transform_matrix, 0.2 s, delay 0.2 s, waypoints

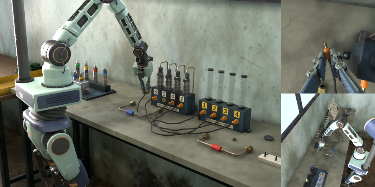R 580 63 69, 31 25 -92, 62 -79 0, 13. Base. Camera -617 -1612 700, 54 78 -30, 82 -57 1
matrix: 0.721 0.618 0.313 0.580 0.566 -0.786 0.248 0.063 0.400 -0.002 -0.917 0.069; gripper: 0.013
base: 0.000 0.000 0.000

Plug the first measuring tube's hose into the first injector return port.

matrix: 0.710 0.631 0.312 0.570 0.578 -0.776 0.254 0.051 0.402 0.000 -0.916 0.118; gripper: 0.000
